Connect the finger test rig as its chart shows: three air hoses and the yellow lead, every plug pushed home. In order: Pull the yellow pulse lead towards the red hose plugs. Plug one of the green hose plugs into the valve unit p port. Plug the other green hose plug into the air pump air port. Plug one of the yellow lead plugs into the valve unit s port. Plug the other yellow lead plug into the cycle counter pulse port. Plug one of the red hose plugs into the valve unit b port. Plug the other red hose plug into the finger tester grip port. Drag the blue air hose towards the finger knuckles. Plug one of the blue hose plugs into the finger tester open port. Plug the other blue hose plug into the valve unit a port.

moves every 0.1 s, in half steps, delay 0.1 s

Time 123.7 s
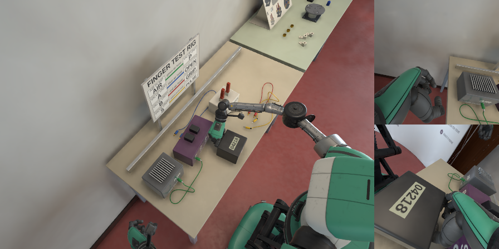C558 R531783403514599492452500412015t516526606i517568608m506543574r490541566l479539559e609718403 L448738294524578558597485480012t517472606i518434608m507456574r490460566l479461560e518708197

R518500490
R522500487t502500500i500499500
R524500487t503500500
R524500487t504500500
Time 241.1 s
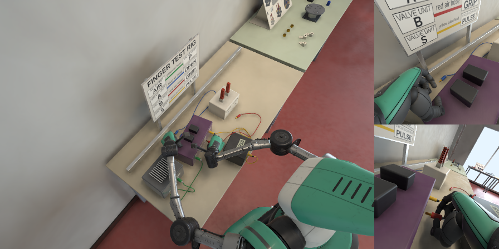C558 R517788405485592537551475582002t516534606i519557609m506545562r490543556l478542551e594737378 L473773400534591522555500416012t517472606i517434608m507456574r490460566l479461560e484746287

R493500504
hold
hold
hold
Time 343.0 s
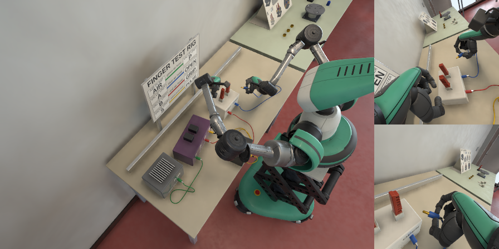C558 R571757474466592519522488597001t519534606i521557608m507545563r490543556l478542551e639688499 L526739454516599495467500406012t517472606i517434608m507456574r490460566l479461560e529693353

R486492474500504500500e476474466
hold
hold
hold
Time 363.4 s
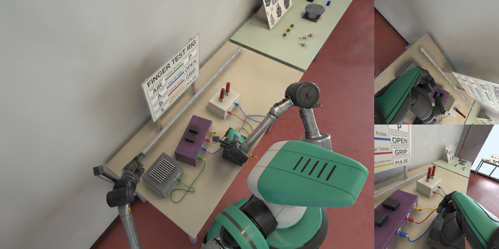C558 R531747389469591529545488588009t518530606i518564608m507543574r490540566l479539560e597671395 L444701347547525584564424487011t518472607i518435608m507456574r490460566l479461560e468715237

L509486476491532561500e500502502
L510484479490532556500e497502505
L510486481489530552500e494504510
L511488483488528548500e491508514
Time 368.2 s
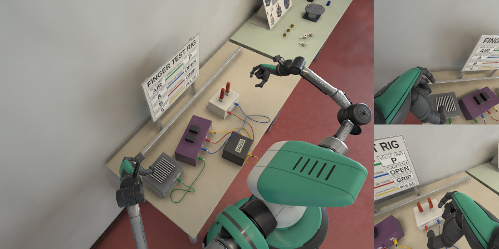C558 R570719455442578478481513597039t515509615i515584616m507543574r490540566l479539560e668712396 L447697338539578549587486453039t515490615i515416616m507456574r490460566l479461560e474702233

done
